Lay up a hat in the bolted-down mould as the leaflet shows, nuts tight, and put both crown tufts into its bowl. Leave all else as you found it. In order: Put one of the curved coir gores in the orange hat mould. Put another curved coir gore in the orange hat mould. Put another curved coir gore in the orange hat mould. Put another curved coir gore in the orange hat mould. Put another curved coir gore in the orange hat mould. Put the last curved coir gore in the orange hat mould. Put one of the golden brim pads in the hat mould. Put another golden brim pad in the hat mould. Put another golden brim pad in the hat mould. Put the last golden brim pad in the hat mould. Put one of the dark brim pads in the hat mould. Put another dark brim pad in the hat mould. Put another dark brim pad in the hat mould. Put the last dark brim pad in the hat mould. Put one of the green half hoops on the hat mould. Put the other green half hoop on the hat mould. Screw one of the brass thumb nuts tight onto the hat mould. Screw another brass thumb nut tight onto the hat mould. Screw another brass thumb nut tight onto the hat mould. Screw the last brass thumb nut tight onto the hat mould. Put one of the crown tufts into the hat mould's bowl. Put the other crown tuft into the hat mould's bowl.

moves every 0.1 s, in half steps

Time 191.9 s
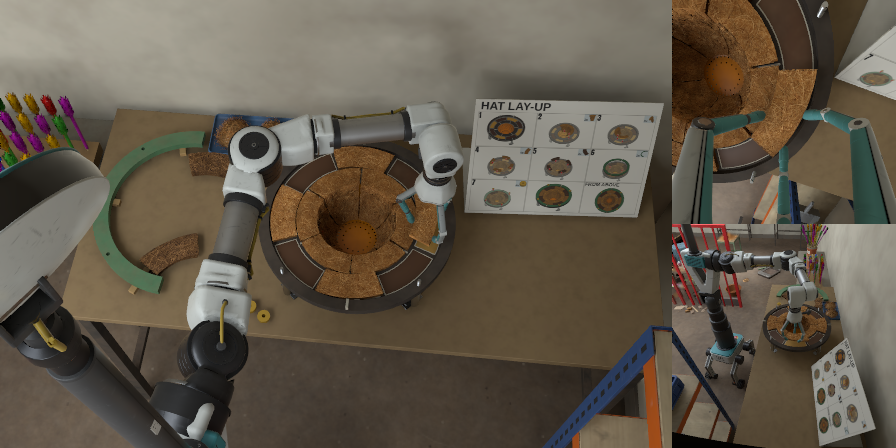C562 R541902459500600500597500477064t500462699i534519700m466519699e451826453

R517498491
R509498493
Rt500505500i495496499m504497500
hold
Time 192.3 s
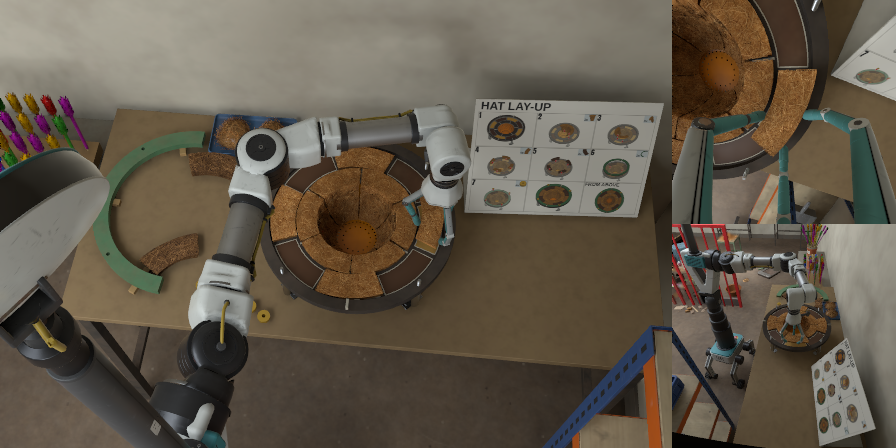C562 R544902458500600500598500478063t500462699i534519700m467519699e454827453

R500498498
hold
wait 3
R496498498
hold
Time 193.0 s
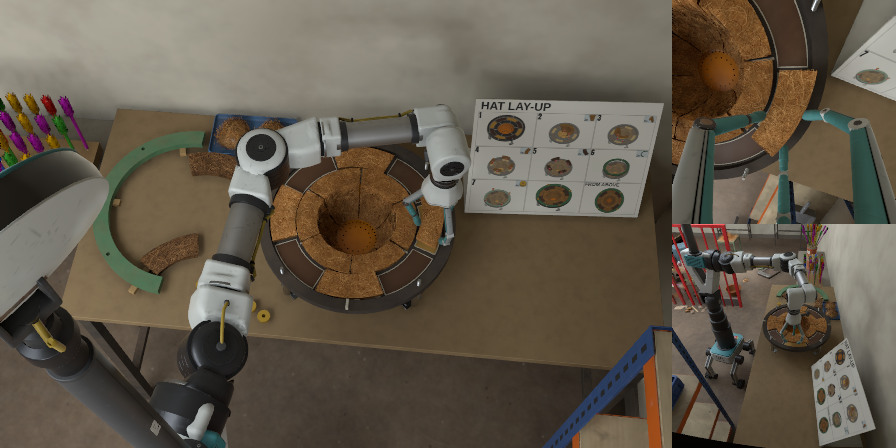C562 R544902458500600500598500478062t500463700i533518699m468518700e454827453

hold
hold
hold
R500512498500498500500
R500526498500494500500
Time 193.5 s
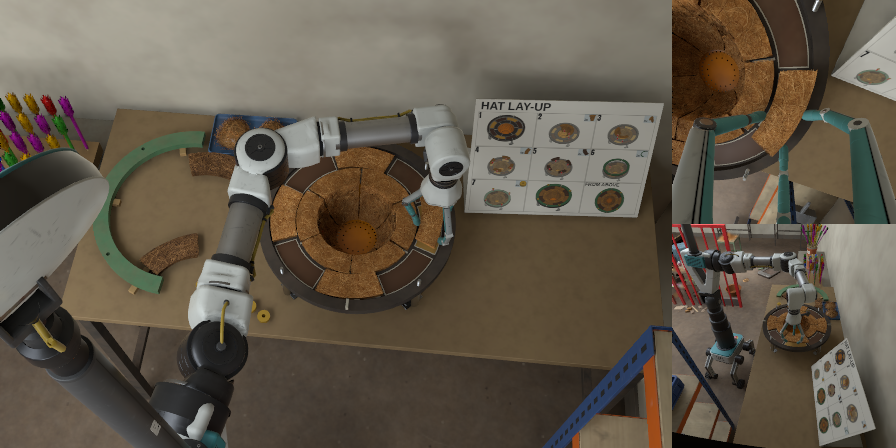C562 R543903458500600500598500479061t500463700i533518699m468518700e453827453

R500532498
R500528498m503499499
R500522496
R500518496t500503499i497497499m502499499
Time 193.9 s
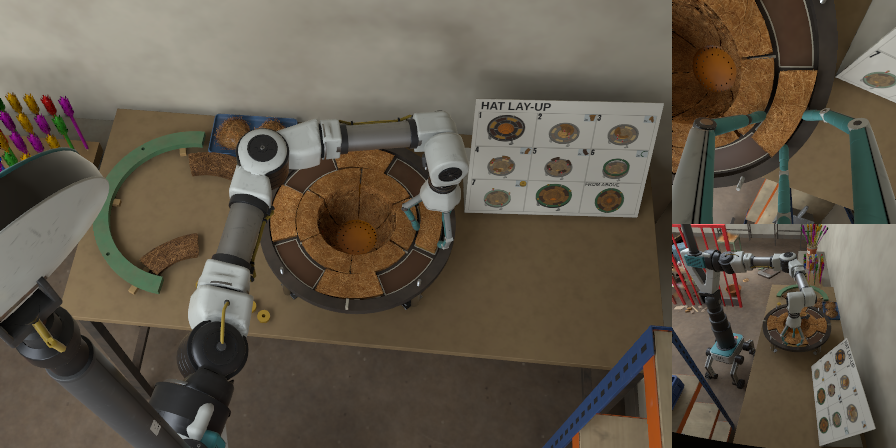C562 R543908458500600500598500481061t500463700i533518699m469518699e454828453

Rt500501500i499499500m500499500
R500500498t500499500i501500500m498500501
R500496498t500499500i502502500m497502501
R502492498t500499500m497502501
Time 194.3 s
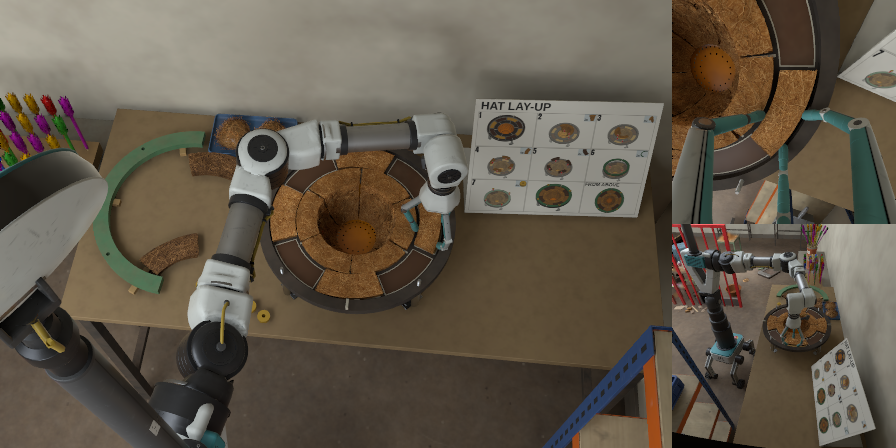C562 R543909458500600500598500481062t500461700i533518699m469517699e454828453

Rt500498500i503502500m496503500
Rt500495500i506504500m493505500
Rt500493500i508506501m490507500
Rt500495500i504503500m494504500
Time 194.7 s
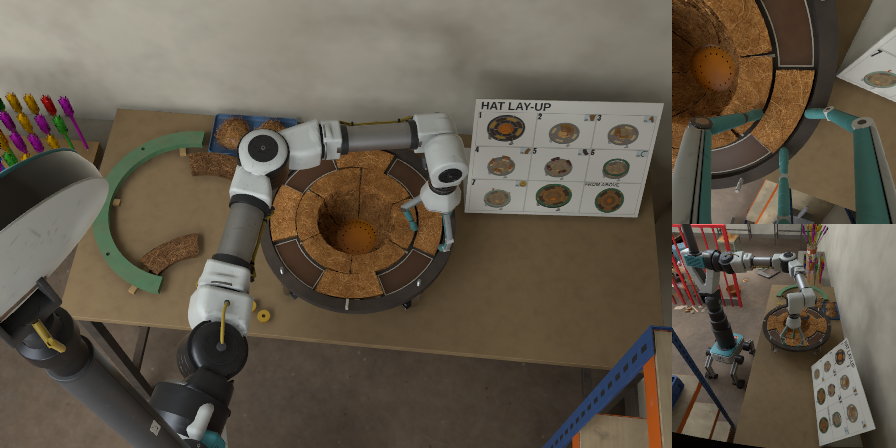C562 R544909458500600500598500481076t500456700i539522699m461522700e454828453

Ri501501500m498501500
hold
R496486498500498500500t500494500i505503500m496502500
R492464501t500489500i510506500m491505500
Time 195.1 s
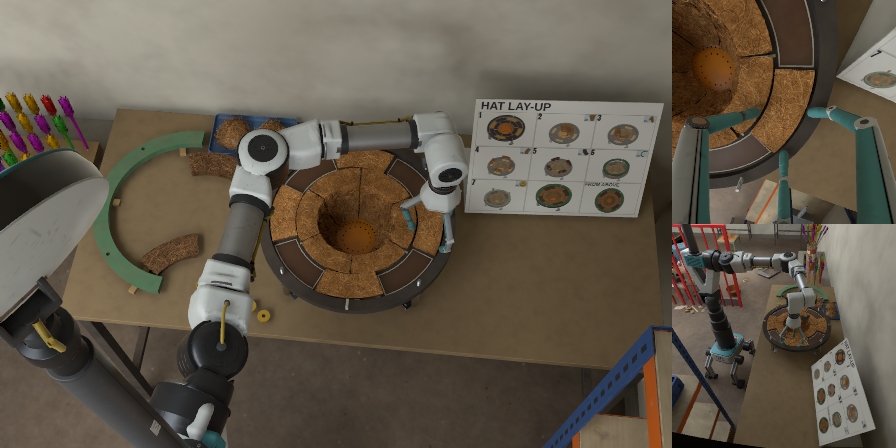C562 R543908458500600500598500481086t500450700i543525699m457525700e454828453

R471452510500492500500t500489500m491505500
R438456527500482500500
R403466544500470500500t500498500e416462507
R378474558500462500500e396452502
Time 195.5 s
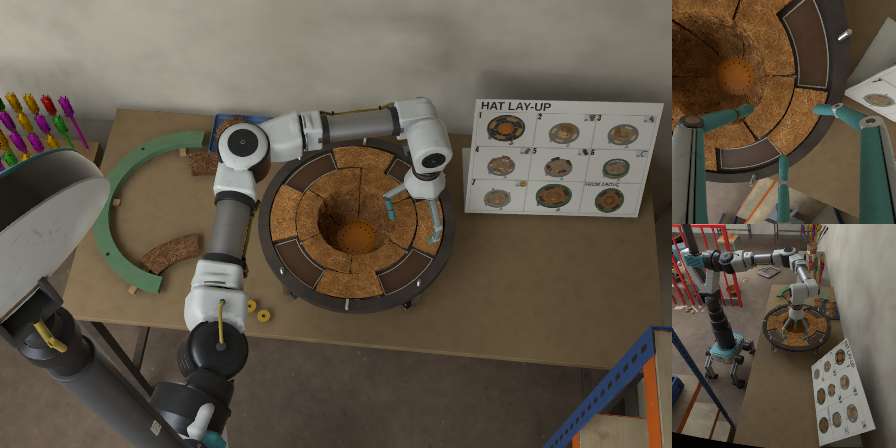C562 R532901464500600500600500493103t500442700i550529699m450529700e445824454

R367476563500458500500
R361478566500456502500
R359478566500456500500
R359478566500456502500
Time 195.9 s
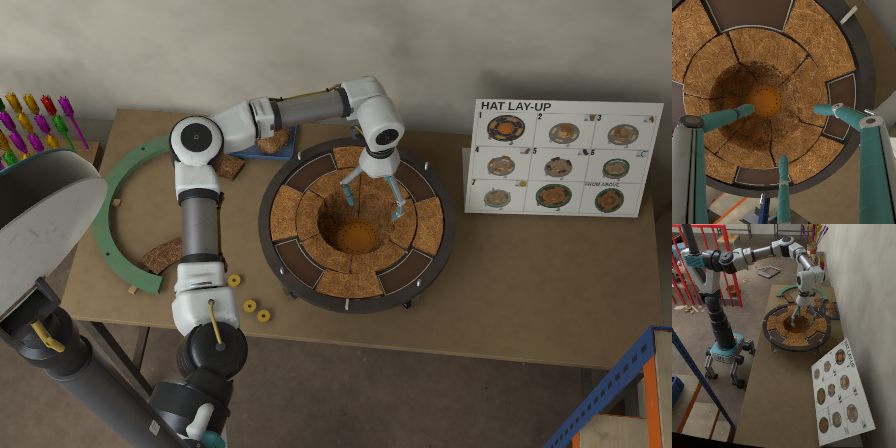C562 R509898475500600500598500519103t500442700i550529699m450529700e424816452

R361480566500458502500
R361480566500458502500e406484474
R363480565500456500500e411486471
R361482566500456500500e419490470
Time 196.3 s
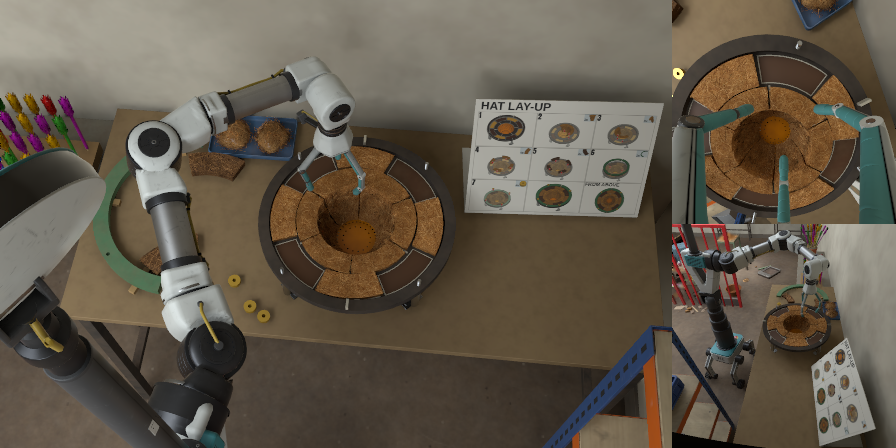C562 R484894487500600500590500543103t500442700i550529699m450529700e406813447

R361488566500456500500e425496470
R361496566500454502500e436504473
R363508565500454502500e442510475
R363520565500454502500e452516480
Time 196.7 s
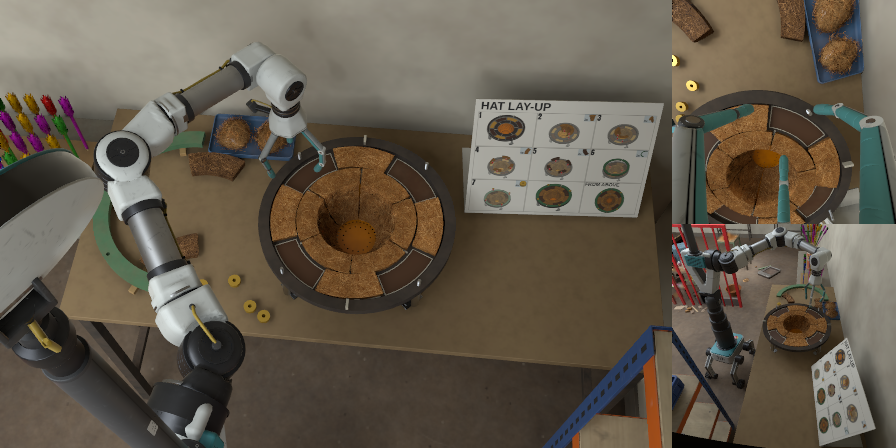C562 R460895498500600500575500566103t500442700i550529699m450529700e392812441

R367534565500454500500e459522483
R369548563500454500500
R374562560502454502500
R382578556502454502500
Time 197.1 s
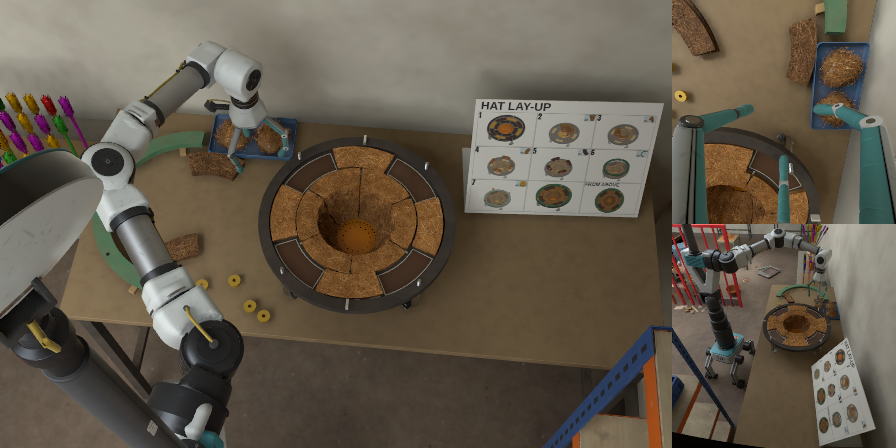C562 R438904509500600500555500584103t500442700i550529699m450529700e384816437

R388586553502456502500
R394590549500458502500e497566508
R405582544500462502500e503562508
R421568537502468502500e509554513
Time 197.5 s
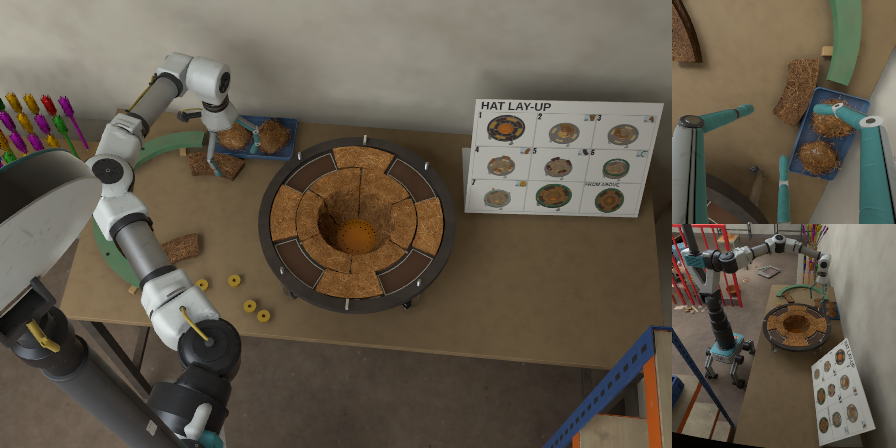C562 R419919518500600499533501595103t500442700i550529699m450529700e381826437

R442550527502476500500e511542511
R461532515502484500500e511530509
R478516506e511522509
R492504501502496502500
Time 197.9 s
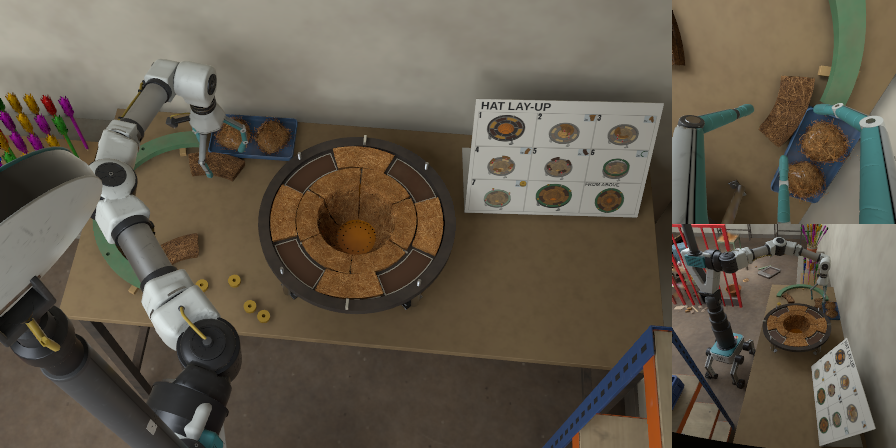C562 R413925521500600500524500597103t500442700i550529699m450529700e381831438

hold
hold
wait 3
R504496496
hold
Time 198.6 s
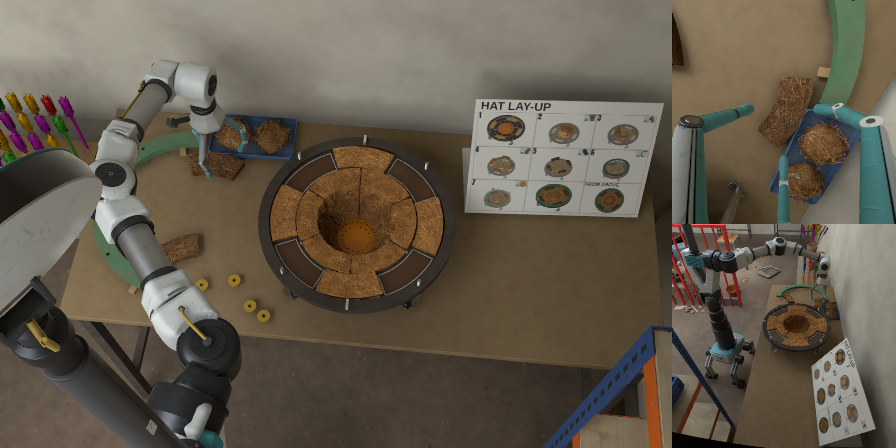C562 R413925521500600500523500597103t500442700i550529699m450529700e381831438

hold
hold
R502516498
R502534500
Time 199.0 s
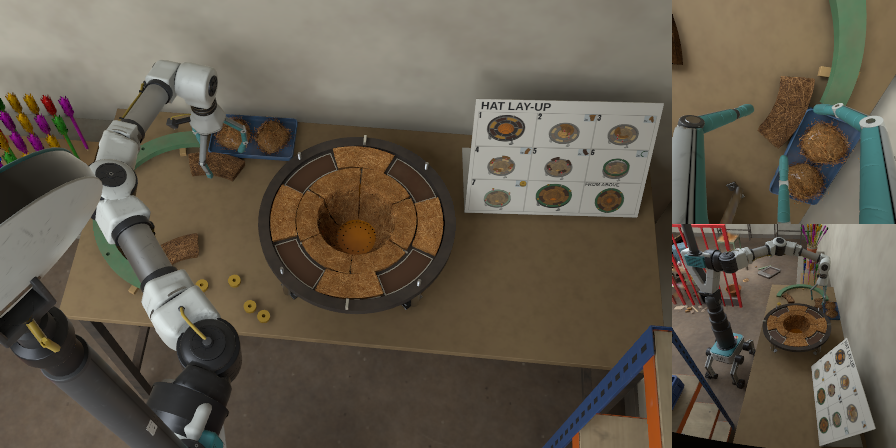C562 R413926521500600500523500597103t500442700i550529699m450529700e381831438

R502544500498500500500
R502538500
R502532498
R502524496
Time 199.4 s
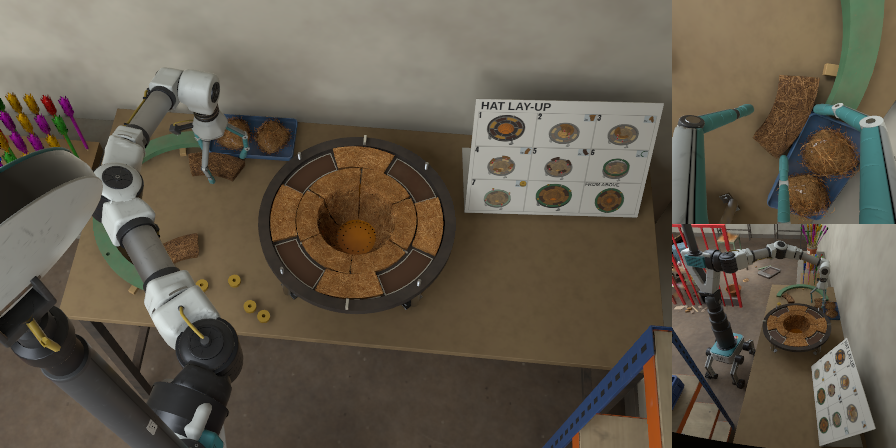C562 R413933521500600499523501597103t500442700i550529699m450529700e383836439

R502516496
hold
hold
Rt500502500i497499500m503499500
Rt500508500i492496500m507496500
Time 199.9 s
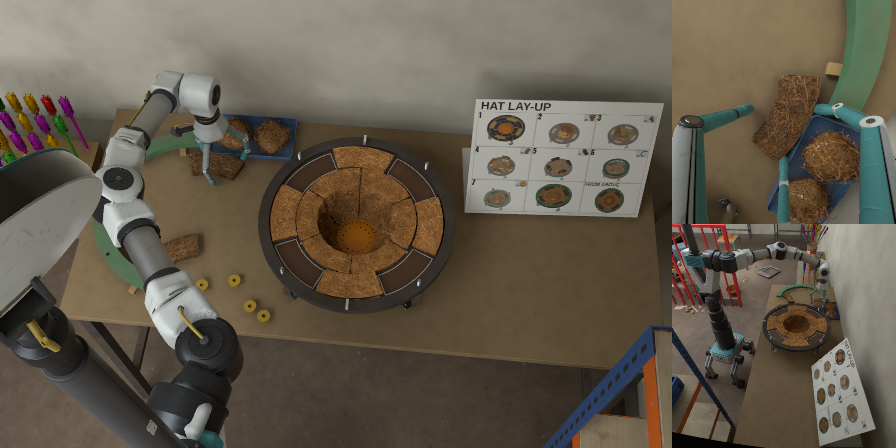C562 R413935521500600499523501597102t500442700i550529699m450529700e383838439

Rt500511500i489494500m510494500
Rt500512500i490494500m510494500
Rt500512500i490494500m510494500
Rt500512500i490494500m510494500
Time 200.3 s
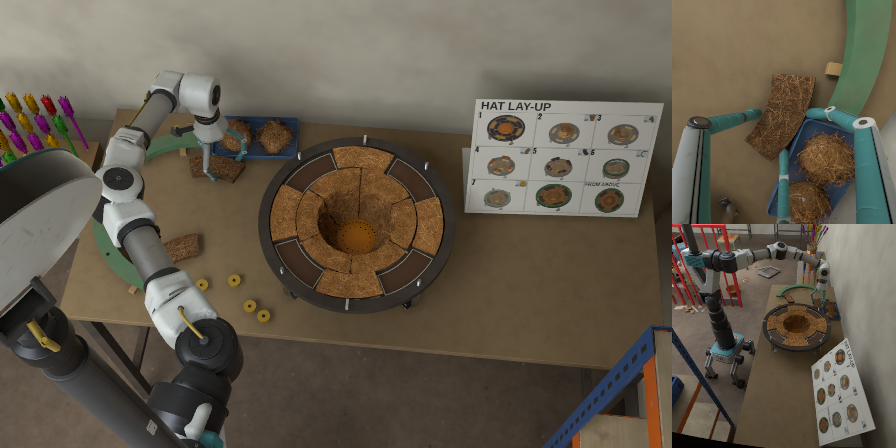C562 R413935521500600499523501597074t500457700i538522699m462522700e383838439

Rt500501500i490494500m501500500
Rt500503499i497498499m504497499
Rt500505499i498498499m506496499
Rt500508499i499498499
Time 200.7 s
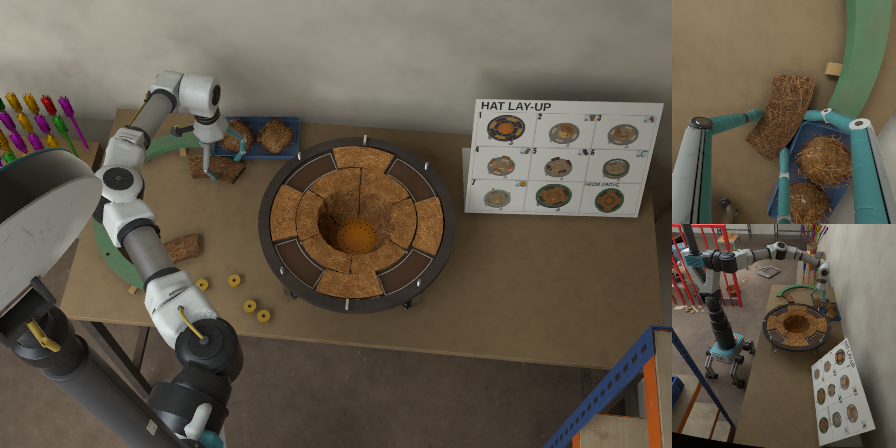C562 R413935521500600499523501597068t500458700i534521699m465521699e383838439

Ri498496499m503497499
Rt500505499i497496499
hold
Ri497496500m502496500
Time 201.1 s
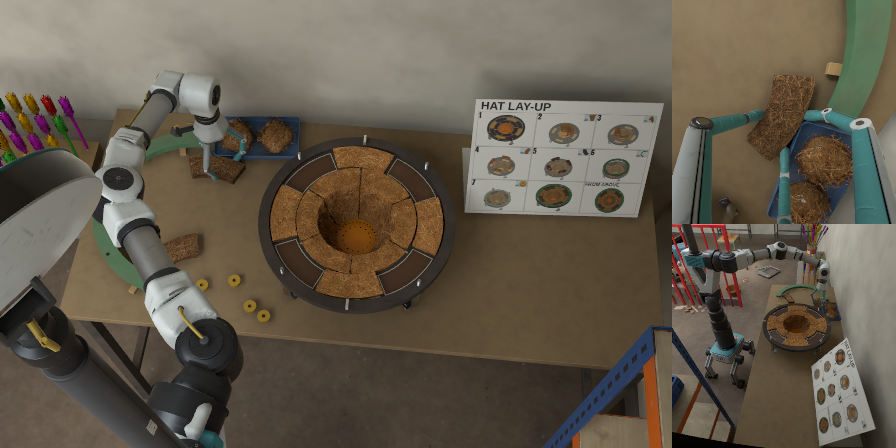C562 R413935521500600499523501597067t500460699i534520699m466521699e383838439

hold
hold
hold
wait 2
R502476498
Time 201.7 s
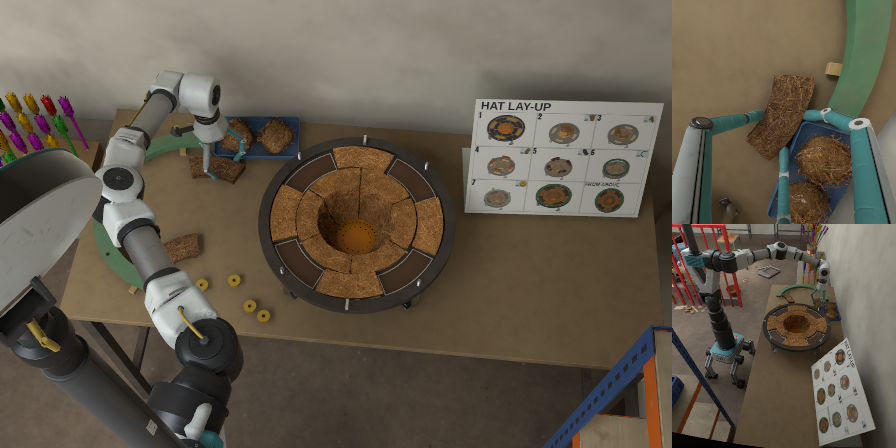C562 R413935521500600499523501597066t500460699i533519699m466520699e383838439

R504454496
R517436493502504500500
R535428487500508498500e510462505
R563416481500512500500
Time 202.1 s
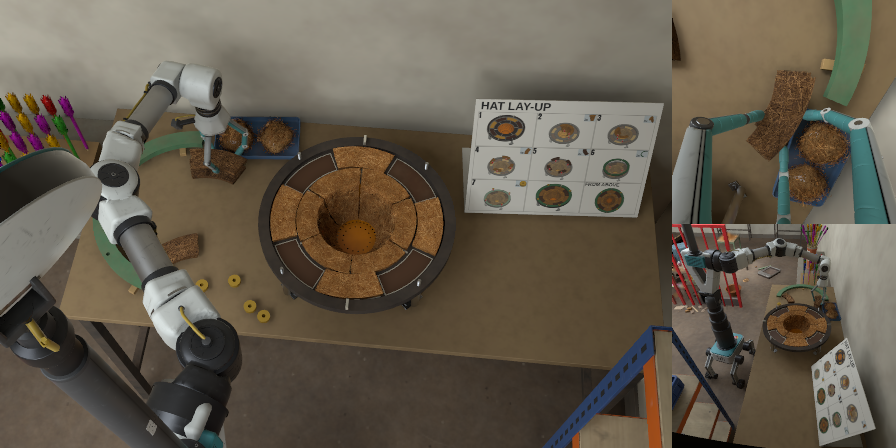C562 R416925521500600500526500597065t500460699i533519699m466519699e382833438

R586406477500518500500
R606398471500522500500
R616394468500524500500
R624398466500524498500
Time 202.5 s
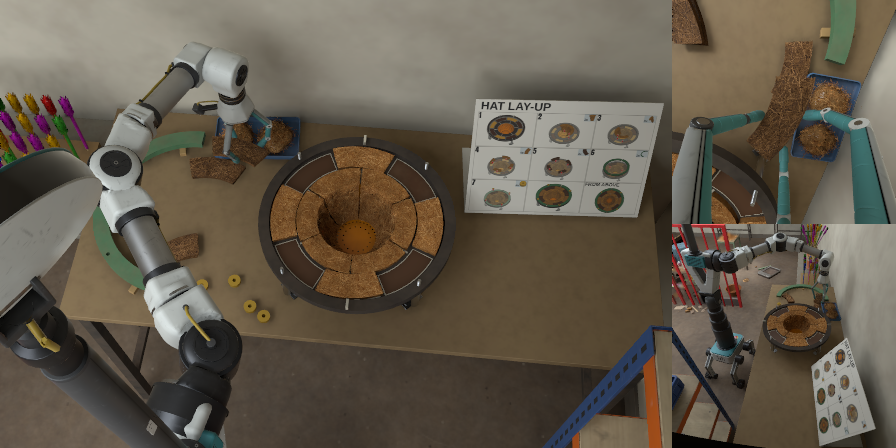C562 R434908517500600500538500593065t500461699i533519699m466519699e386822440

R629408463500524498500
R635422463500524500500e568462527
R643436462500526500500e581468532
R649452460500526500500t500505500i497496500m504497500e589474533
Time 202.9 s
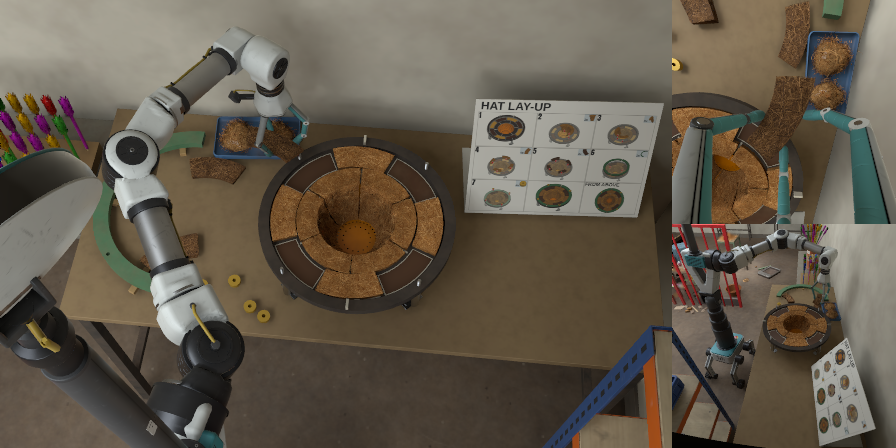C562 R457895511500600500551500586065t500461699i533519699m466519699e395814443

R653468459500524498500
R653484459500524500500
R655494459500524500500
R655502459500524500500i496497499m503497499e615514531
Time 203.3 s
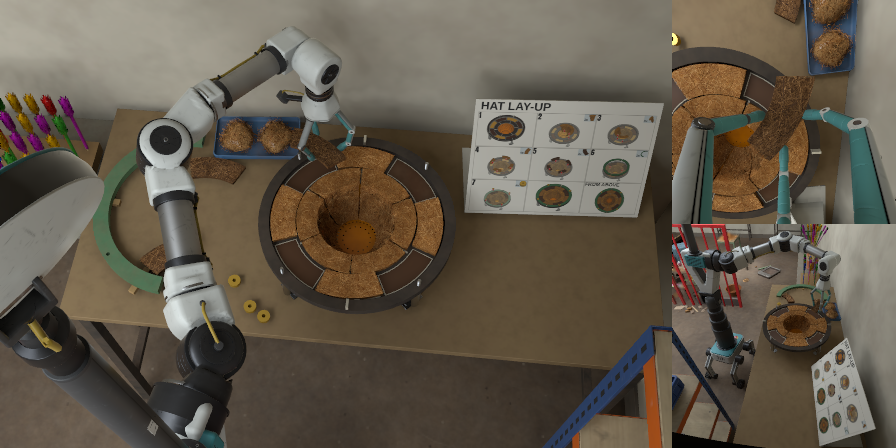C562 R484893505500600500563500578063t500461699i533518700m467519700e410813448

R655508457500524498500
R655514457500524498500
R655520459500524498500
R653526459502524500500
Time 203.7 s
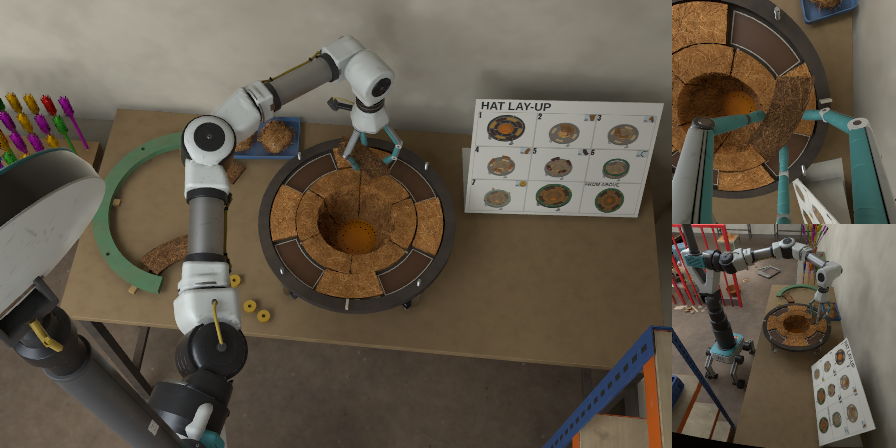C562 R510896499500600500573500568063t500462699i533518699m467519699e430816452

R647530460502522500500
R629530463502520500500
R610526469500518498500
R578518478
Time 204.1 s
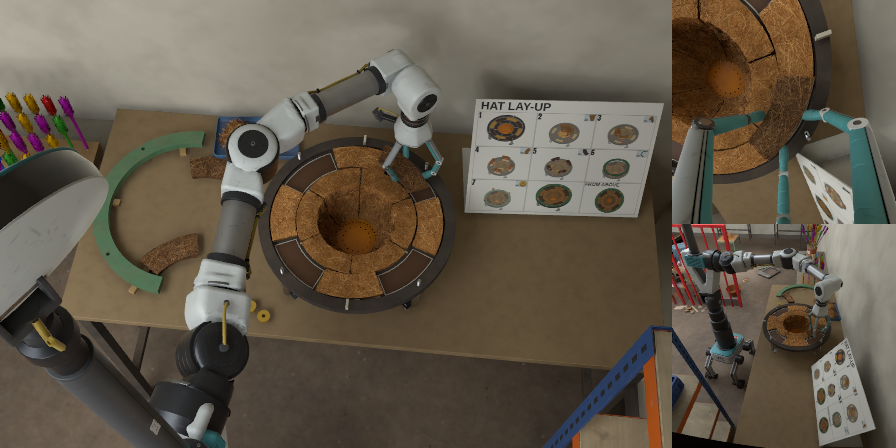C562 R532901494500600500581500559062t500462699i533518699m467518699e449824453

R551510484502508498500
R525504490502504500500
hold
hold
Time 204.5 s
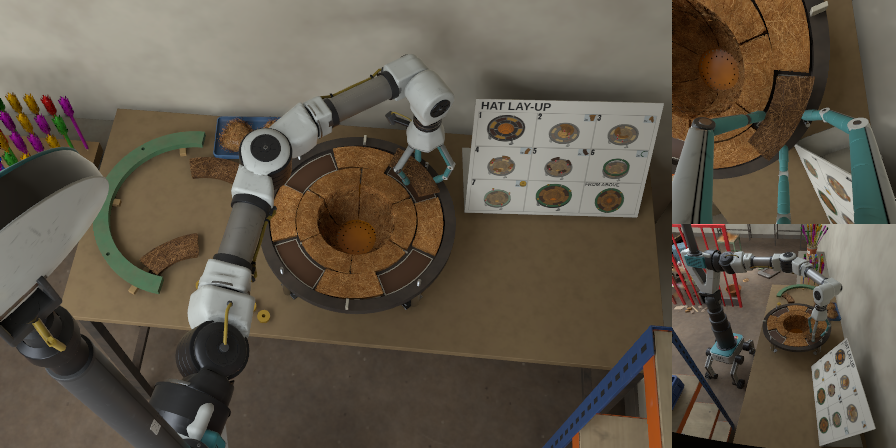C562 R537902493500600500582500557062t500462699i533517699m467518699e455827452

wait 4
R498498498i496498499
hold
hold
R498496496
hold
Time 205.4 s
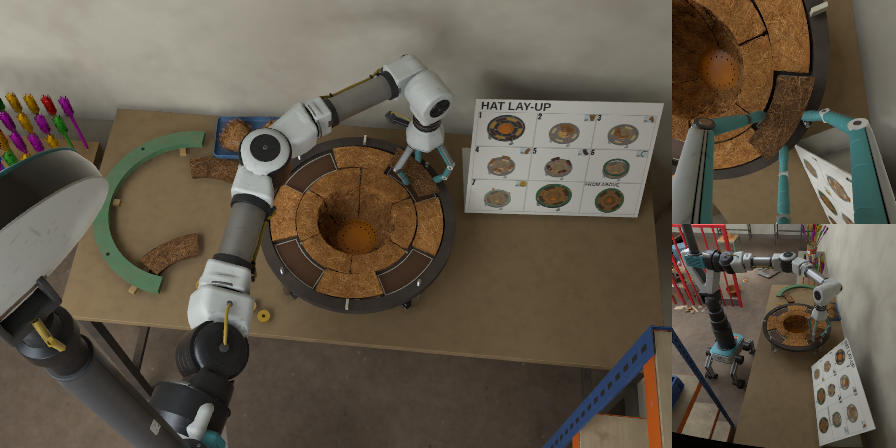C562 R537902493500600500582500557061t500462699i531518699m467518699e455827452

hold
hold
R496512502
R493524507
R493530507
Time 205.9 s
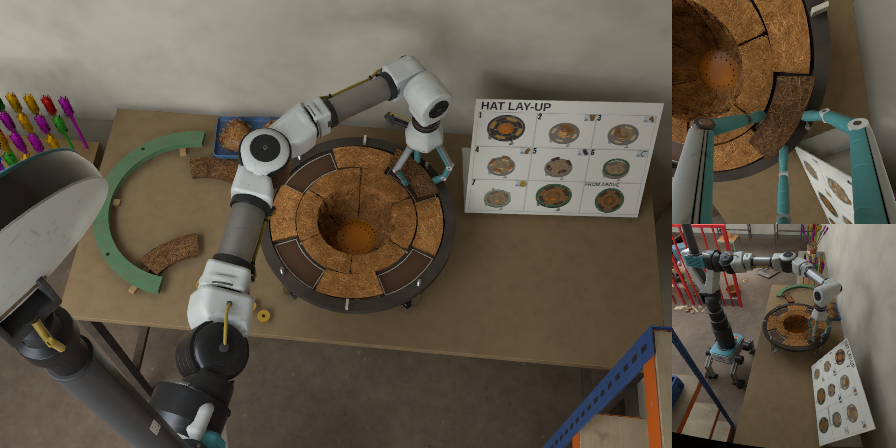C562 R536904493500600500582500557061t500462699i531518699m467518699e455827452

R496528502
R498524498
R500520496t500503500i499499500m502498500
Rt500501500m501499500
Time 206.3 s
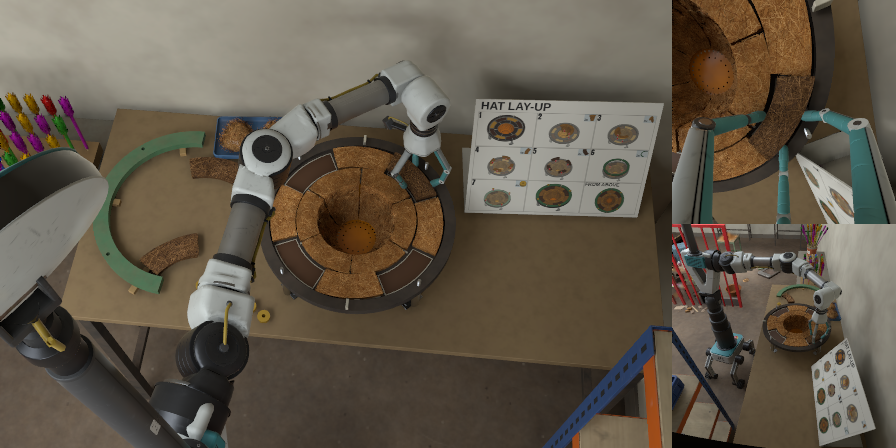C562 R536909494500600500582499557061t500462699i531517698m467518699e455828452

R500502496t500499500i501500501m499500500
R500500498t500498500i501501501m499501500
R500498498t500498500i502501501m498501500
R500496498t500498500i503502501m497502500
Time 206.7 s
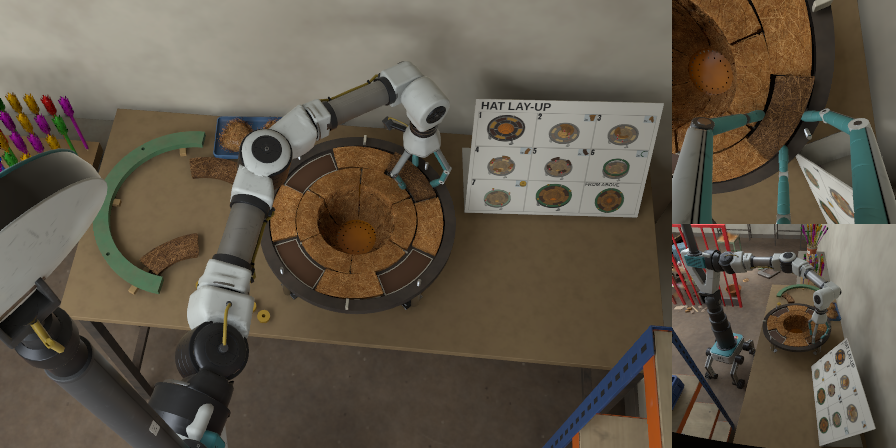C562 R535909494500600501582499557064t500460700i531518699m466519699e455828452

Rt500495500i508504501m494504500
Rt500494500i511506501m492505500
Ri510506500m492506500
Ri507504500m494504500
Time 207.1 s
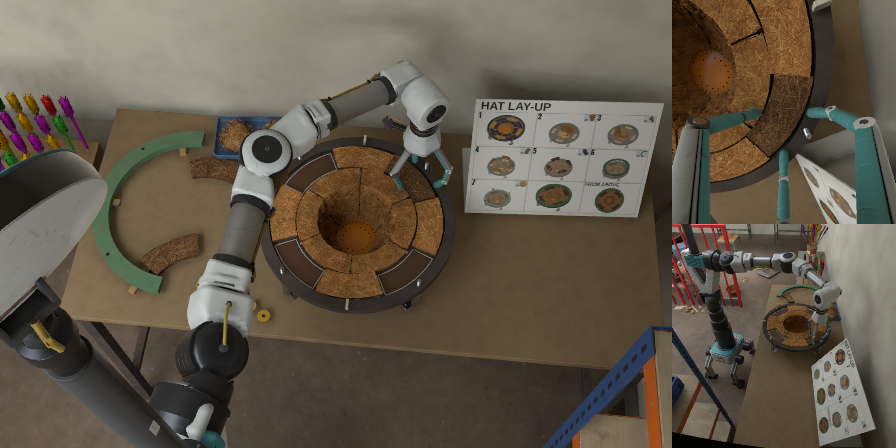C562 R536909494500600501582499557082t500454700i542524699m458524699e455828452

Ri505503500m500501500
R496486496t500494500i508505500m496503500
R492464497498498500500t500489500i513508500m490506501
R464452503498494500500t500490500i508505500m492505500e480476502
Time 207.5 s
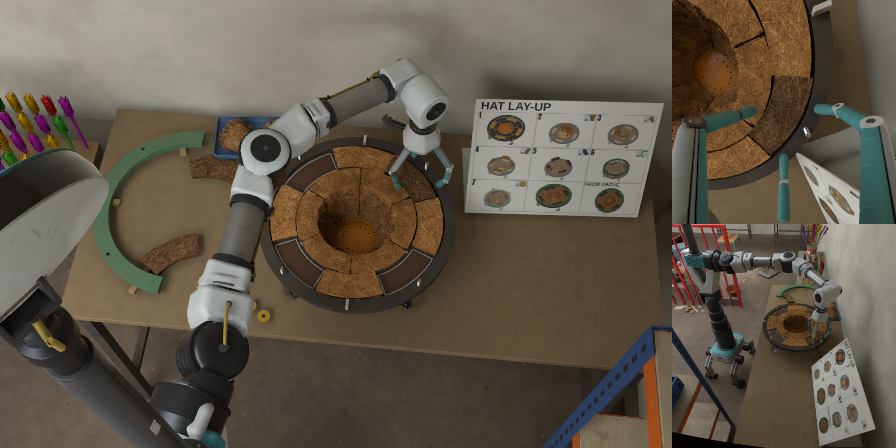C562 R535906494500600500582500557103t500445700i553531699m451529700e454827453

R425456512500486500500t500494500i501500500m496502500e440462505
R381466522500480502500i497498500
R356472528500476500500i497498500
R344476531500476500500
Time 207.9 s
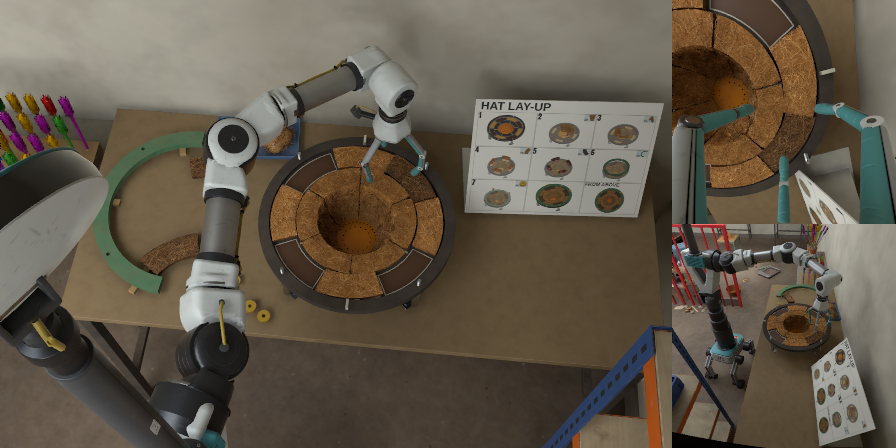C562 R515900498500600500575500566105t500442700i551529699m449529699e439819453

R338478531498474500500
R338480531498474500500e388474485
R338480531498474500500
R338482531500474502500
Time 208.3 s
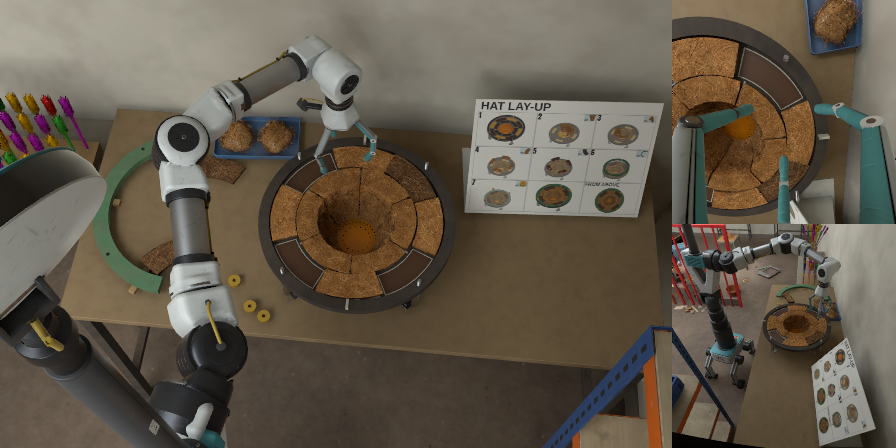C562 R487897504501600500564500577104t500442700i551529699m449529699e417813450

R340484531500474502500
R340494531498472502500e416498473
R340504531498472502500e421506472
R342520531500472502500e428514474
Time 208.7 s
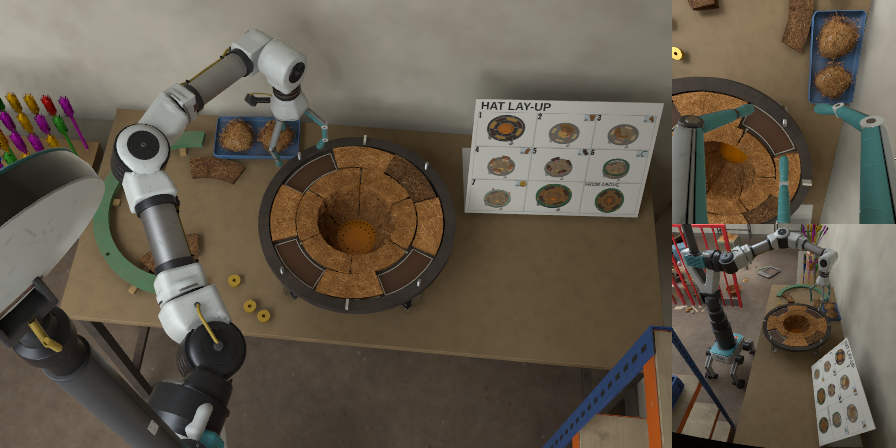C562 R460897509500600500551500586104t500442700i551529699m449529699e400812444

R346534531500472502500e434524475
R352554530500472500500e442538481
R360572527500472500500e453550486
R368588525500472502500
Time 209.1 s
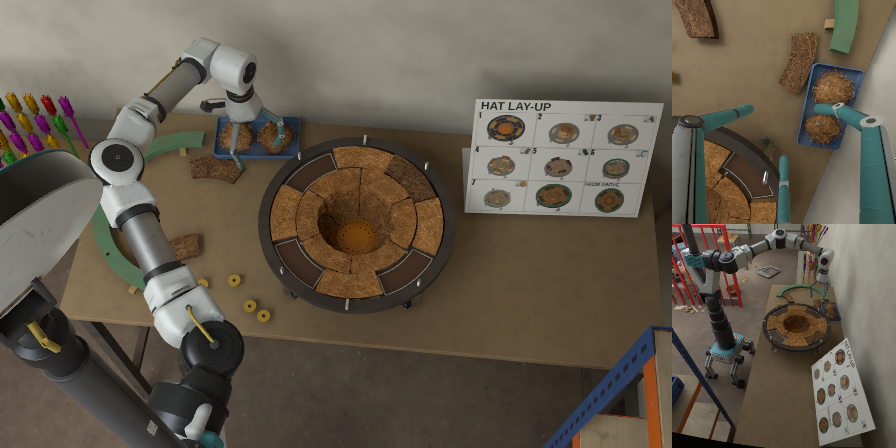C562 R434907515501600499536500593104t500442700i551529699m449529699e387816439

R375598522500474502500
R391596519500476502500
R405584516500480502500
R429562512502484502500
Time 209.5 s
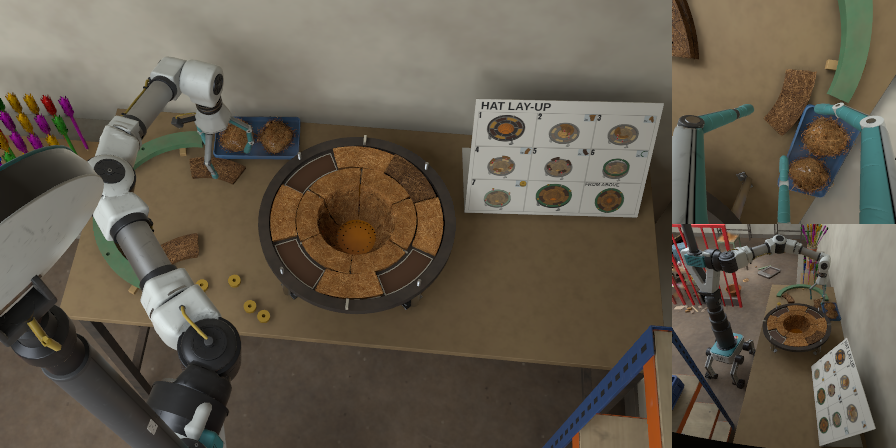C562 R415923518500600499522501597104t500442700i551529699m449529699e381827437

R454540506502490502500e502530506
R476522502e507522507
Re511512509
R498500498500498500500
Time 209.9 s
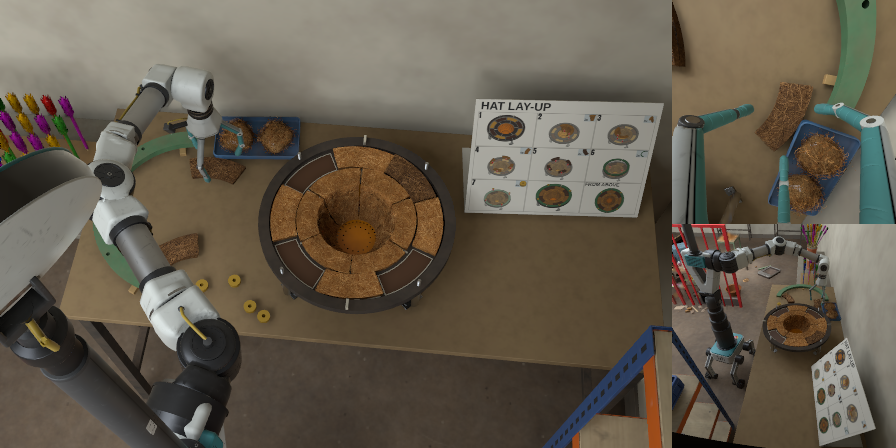C562 R410927519500600499519501598104t500442700i551529699m449529699e380830437

hold
hold
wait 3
R504496498
hold
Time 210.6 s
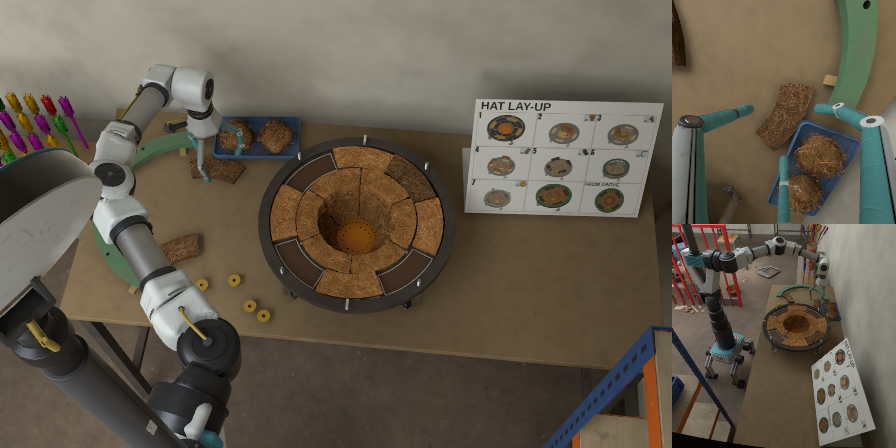C562 R411927519500600499519501598104t500442700i551529699m449529699e380830437

R504496496
hold
R502496496
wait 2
R502516500502500500500
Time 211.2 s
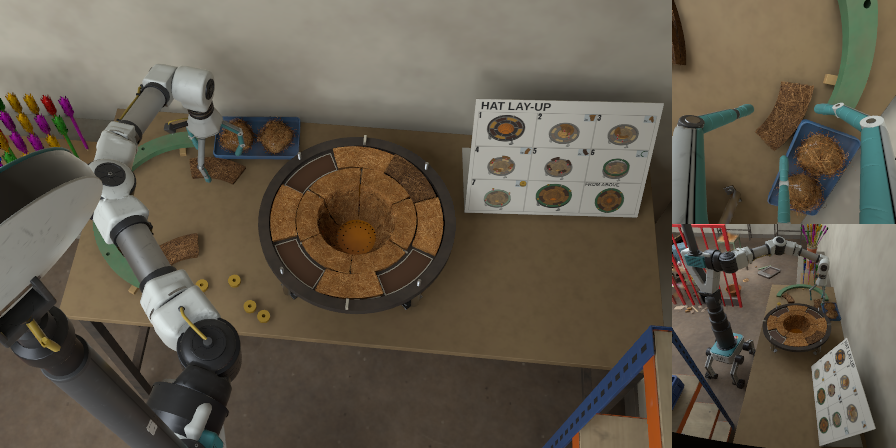C562 R411927519500600499519501598104t500442700i551529699m449529699e381830437

R500532500
R500542500
R500538500
R500530498
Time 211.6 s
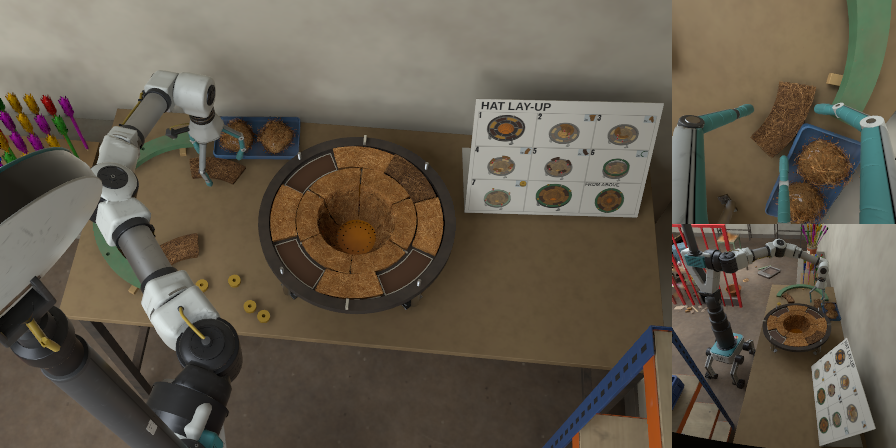C562 R411934520500600500519500598104t500442700i551529699m449529699e381834438

R502524498
R500516496
hold
hold
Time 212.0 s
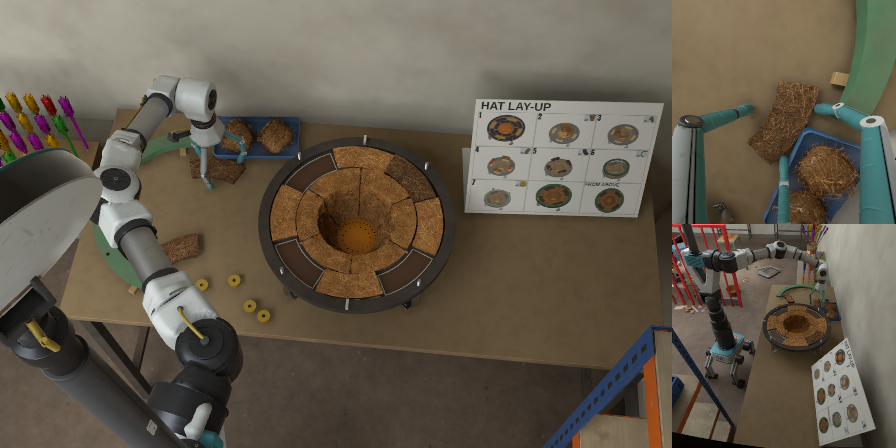C562 R411937520500600500519500598104t500442700i551529699m449529699e382837438

Rt500502500i497499500m502499500
Rt500508500i492496500m507496500
Rt500512500i489494500m510494500
Rt500512500i490494500m510494500
